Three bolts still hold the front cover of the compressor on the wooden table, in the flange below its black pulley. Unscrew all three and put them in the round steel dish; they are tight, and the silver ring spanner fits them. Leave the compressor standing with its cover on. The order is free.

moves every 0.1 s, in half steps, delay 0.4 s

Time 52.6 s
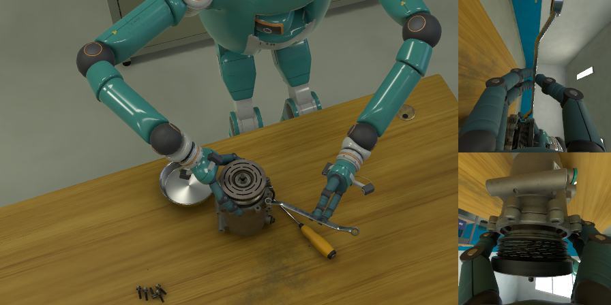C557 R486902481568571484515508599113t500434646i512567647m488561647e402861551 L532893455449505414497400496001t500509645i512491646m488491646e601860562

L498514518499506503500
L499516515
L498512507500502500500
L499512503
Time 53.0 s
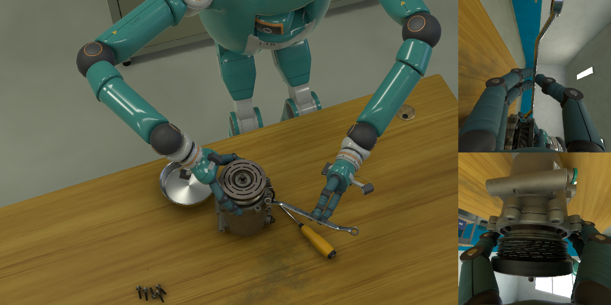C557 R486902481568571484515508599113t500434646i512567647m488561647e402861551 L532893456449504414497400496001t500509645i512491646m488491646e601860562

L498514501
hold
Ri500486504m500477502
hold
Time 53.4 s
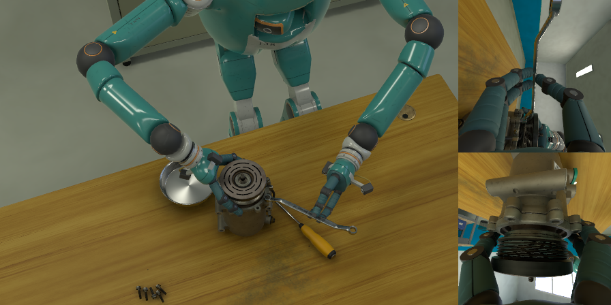C557 R486902481568571484515508599113t500434646i512567647m488561647e402861551 L531896459446504416498400497001t500509645i512491646m488491646e603862563

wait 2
L498500501
hold
L496500501
hold
L496500501
hold
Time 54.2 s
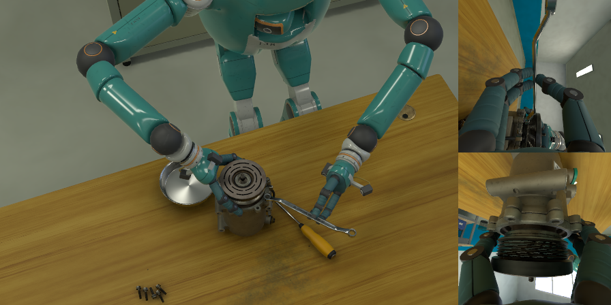C557 R486902481568571484514508599113t500434646i512568647m488561647e402861551 L531897459446504416498400497001t500509645i512491646m488492646e603863563

L496500501
hold
L496500501
R500500500500500500500 L500500500
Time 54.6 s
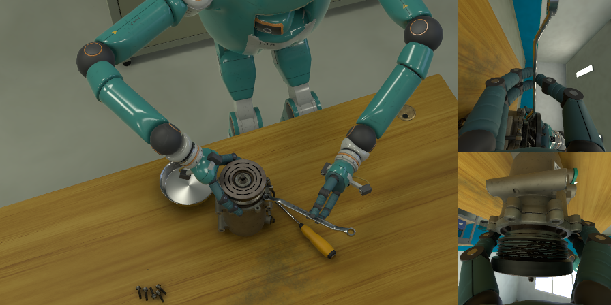C557 R486902481568571484514508599113t500434646i512568647m488561647e402861551 L531897459446504416498400497001t500509645i512491646m488492646e602863563

hold
hold
hold
hold
hold
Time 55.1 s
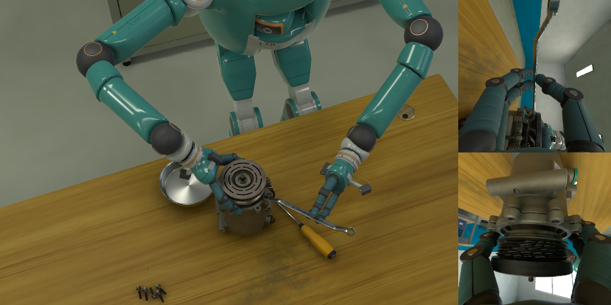C557 R486902481568571483515509599113t500434646i512568647m488561647e402861551 L531897459446504416498400497001t500509645i512491646m488492646e602863563

Rt500533502i500483504m500473502 L498498501497500493500t500484492i500513494m500514493
Rt500535501i500481504m500470501 L498496501494500489500t500476486i500520490m500521489
Rt500536501i500480504 L498496501495500493500t500473483i500522488m500523487
Lt500473483i500523488
Rm500469501 L500500500501500504500
Ri500482504 L502500499505500507500
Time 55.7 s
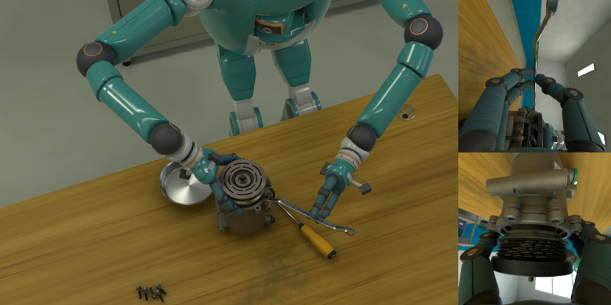C557 R486902481568571484515509599113t500434646i512568647m488561648e402861551 L531897459446504416495400498000t500509645i512491646m488492646e602862562

Lm500523487
L500500500501500502500
hold
hold
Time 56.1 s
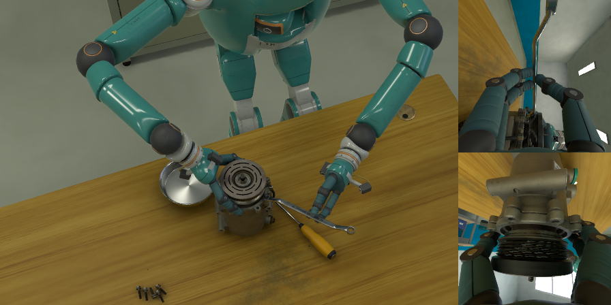C557 R486902481568571483515509599112t500435646i512566647m488561648e402861551 L531897459446504416495400499000t500508645i512491646m488492646e602862562

L501498504500498500500
L503498509500494500500
L506498515500490500500
L510500520500486500500
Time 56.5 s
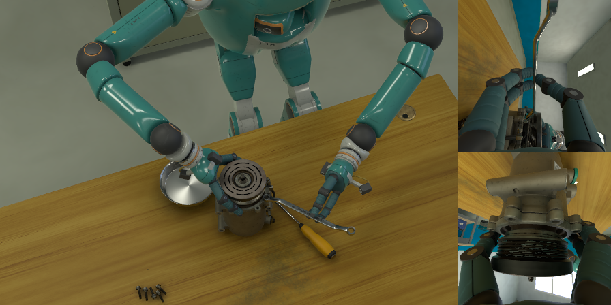C557 R486902481568571483515509599112t500435646i512567647m488561648e402861551 L531897459446504416496400498000t500508645i512491646m488492646e603862563

L508500522500484500500
L509502524500484500500
L510502526501484502500
L511504530501484502500
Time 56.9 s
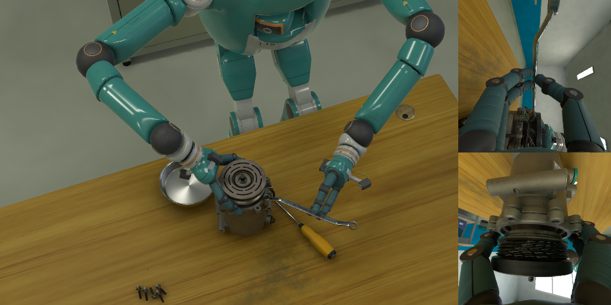C557 R486902481568571483515509599112t500435646i512567647m488561648e402861551 L532896461451504413497400497000t500508645i512491646m488492646e603860563

L507504531502484499500
L508504533502484499500
L504504535500484500500
Ri500484504m500466501 L502504535500482500500
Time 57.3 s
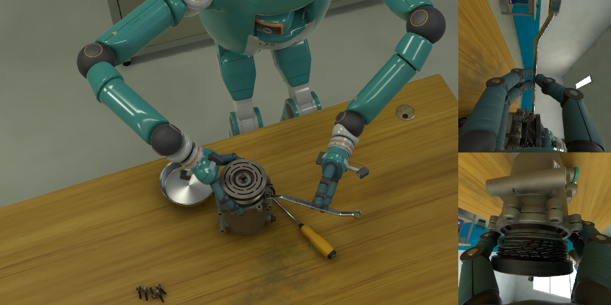C557 R486902481568571485512509599112t500435647i512566647m488561647e402861550 L534896466463503407498400497000t500508645i512492646m488492646e603855563

L500504534503478501500
Rm500462501 L500504534503472501500
L496506536500468500500
L495506534500470500500
